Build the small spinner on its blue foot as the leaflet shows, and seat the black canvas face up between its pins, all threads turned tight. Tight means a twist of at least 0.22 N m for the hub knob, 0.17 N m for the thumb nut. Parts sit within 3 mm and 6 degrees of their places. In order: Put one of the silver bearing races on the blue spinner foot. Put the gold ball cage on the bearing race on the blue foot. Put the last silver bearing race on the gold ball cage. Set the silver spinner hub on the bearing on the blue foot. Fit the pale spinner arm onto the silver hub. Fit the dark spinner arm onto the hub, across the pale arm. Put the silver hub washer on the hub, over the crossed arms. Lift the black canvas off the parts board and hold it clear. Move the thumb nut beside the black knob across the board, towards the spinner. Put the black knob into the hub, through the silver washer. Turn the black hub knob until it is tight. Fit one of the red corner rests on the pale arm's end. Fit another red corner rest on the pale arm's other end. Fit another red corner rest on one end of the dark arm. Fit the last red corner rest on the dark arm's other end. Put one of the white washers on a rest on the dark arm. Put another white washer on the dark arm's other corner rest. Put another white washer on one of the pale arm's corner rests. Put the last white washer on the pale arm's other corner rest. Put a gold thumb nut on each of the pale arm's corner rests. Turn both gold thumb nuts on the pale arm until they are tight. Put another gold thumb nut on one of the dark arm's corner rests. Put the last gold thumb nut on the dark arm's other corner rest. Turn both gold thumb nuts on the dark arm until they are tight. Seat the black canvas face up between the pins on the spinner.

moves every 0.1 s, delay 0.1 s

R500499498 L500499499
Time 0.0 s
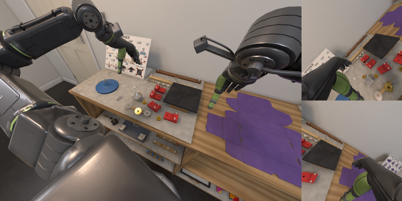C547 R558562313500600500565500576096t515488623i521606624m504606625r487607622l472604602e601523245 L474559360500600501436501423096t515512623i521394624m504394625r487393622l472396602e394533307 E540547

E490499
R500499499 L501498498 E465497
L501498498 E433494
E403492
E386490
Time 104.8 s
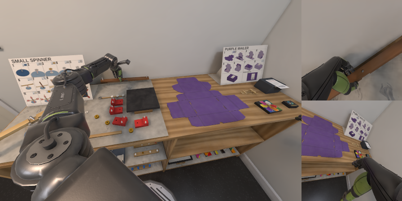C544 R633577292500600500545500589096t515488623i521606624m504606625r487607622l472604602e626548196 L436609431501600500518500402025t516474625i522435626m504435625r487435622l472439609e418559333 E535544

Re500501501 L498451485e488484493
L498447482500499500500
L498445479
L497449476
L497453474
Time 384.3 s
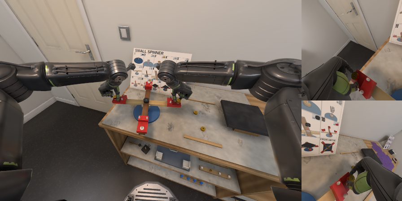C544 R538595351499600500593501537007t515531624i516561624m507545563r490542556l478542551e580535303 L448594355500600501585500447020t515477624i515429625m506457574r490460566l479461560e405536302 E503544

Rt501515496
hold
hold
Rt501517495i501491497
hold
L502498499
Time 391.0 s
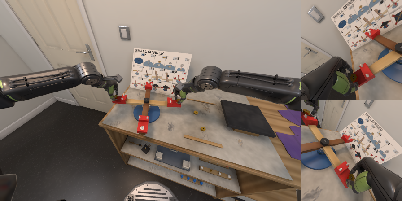C544 R538596349499600499474500597005t518534623i516564626m507544566r491541558l479541553e611541285 L448594358501600500502500400019t515477624i515429625m507456574r490460566l478460558e386542288 E503544

R506498500500552499500e465489526 L501498499500443501500l500501501e541490533
R506498500500553498500t496512496m500501499r500501499l500501499e461490526 L502498499500444501500
R506498499500553498500e457495525 L502499498499448501500e543490526
R505499498499552498500e457494522 L502499498499458500500e536484516
R504498498499547499500t495514496i502488496r500501499e457483515 L501497498500478500500
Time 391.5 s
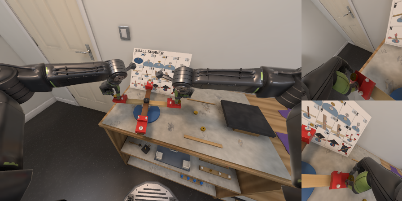C544 R538596349498600500563501577007t519530624i516560625m507545563r490542556l478542551e592536298 L448594357501600501586500449019t515477624i515429625m507456574r490460566l479461560e406537303 E503544

R504497498500537498500e464479508 L501498498e508493502
R503497498500520498500e478487504
L501498499500500500500
Rt501516495i501490496 L502499499
hold
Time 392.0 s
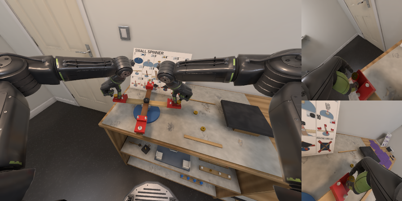C544 R538595349499600501594501535007t514530624i517559624m507545563r490543555l478542551e579530302 L448593358501600501594500467019t515477624i515429625m507456574r490460566l479461560e412533304 E503544

hold
R501499499500500500500
hold
hold
hold
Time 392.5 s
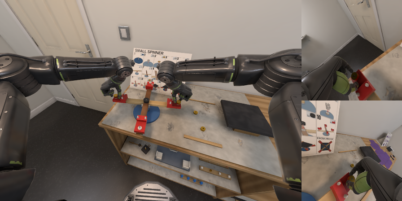C544 R537596350498600501594501535007t515530624i516559624m507545563r490543555l478542551e578530302 L448593358501600501594500467019t515477624i515429625m507456574r490460566l479461560e411533304 E503544

R501499499500500500500
Rt501516495
hold
hold
hold
R501499499500500500500
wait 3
R503499498500499499500t502510497i501493498 L502498502500503500500t500495500i500504500
R504498497499498499500t500502500i500498500 L504498505500505500500
R504498496499492499500t500499500i500502500 L503499504500504500500i500504500
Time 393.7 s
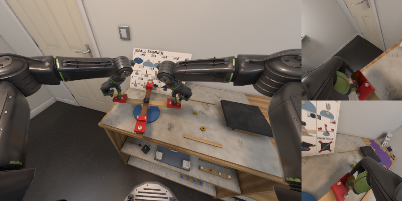C544 R537596350499600501594501535007t515531624i516560624m507545563r490543555l478542551e578530302 L448593358501600501594500465018t515476624i515430625m507456574r490460566l479461560e411533304 E503544

R502499496500484499500t499497500i500504500 L502499500500504500500t500496500i500504500
R501500495500472500500t499495499i500507500m500500501r500500501l500500501 L501499498501509501500t500496500i500504500
R501499495500461500500t498495500i499508501m500498504r500498504l501498503e529496486 L501498498501516501500i500504500
R501498496501453500500t498496500m500498507r500497505l501497504e537498481 L501498499500528500500t500501500i500501500
R500499498500448500500t499498500i499503500m499498507r500498506l500499503e542504477 L501498499500540499500t500495498i501507498m500500499l500500499
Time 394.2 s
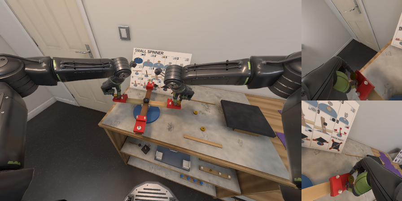C544 R538596348500600500572500569017t515524624i516567625m507544564r490542557l478542552e587528298 L449593359500600501587501450010t516470625i515434626m507456574r490460566l479461560e409533303 E503544

R500499499500446500500t501500500i500502500m499500506l500499502 L501499499500550499500t500490497i502513496m500500497r500500497l501500497
R500498499500447501500m500500502l500500502e540512474 L502500499500554500500t501486496i503517495e462508472
R501498499501450501500m500500502r500500502e530508477 L503499499500552500500i503517495m500500497r500500497l501499497
R502499499501455501500m500501502r500500502l500500502 L504499498500547500500m500500497r500500497l501500497
R502499500500459501500r500500502e515508488 L504499498500544499500m500500497r500500497l500500498e480507481
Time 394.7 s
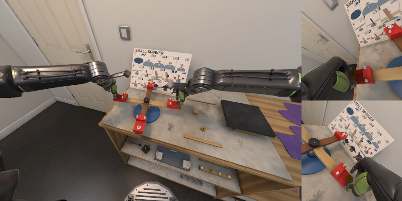C543 R538596348501600499484501599019t515523624i515571625m506543572r490540563l478540556e607532286 L448593360500600500517500401006t515466623i515434625m507456571r490460563l479461556e391535290 E503544

R501499500500462501500r500500502l500500502 L504499498500541499500m500500497r500500497l500500498e487506487
R501499500501464501500m500500501 L504499499500539499500t505488496m500500497r500500497l500500498e492508493
R502499500501464501500l501500501e504527504 L505500499500538499500
R501498500500464500500l501500501e500536509 L505499498500538499500i502514496m500500497r500499498l500499498
R502499499500464500500e493538513 L505499498499538499500e504524511
